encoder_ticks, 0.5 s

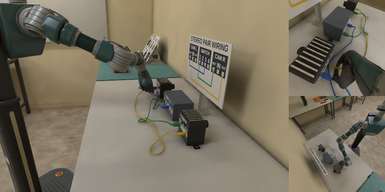R joints 52 47 -65 82 -137 96 -9, 573 -347 36, 45 -2 -89, -62 -73 -29, 1, tips 18 35 106, 19 55 108, 7 45 62, -10 43 56, -22 42 51. Torso joints 738. Base. Camera -338 -1027 463, 72 59 -37, 63 -77 0
2636,2581,1305,2976,488,3145,1946,1,18,35,106,19,55,108,7,45,62,-10,43,56,-22,42,51,738,0,0,2048

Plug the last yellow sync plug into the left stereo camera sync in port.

2633,2573,1301,2971,458,3143,1994,1,20,46,100,21,44,102,7,45,62,-10,44,55,-21,42,51,738,0,0,2048
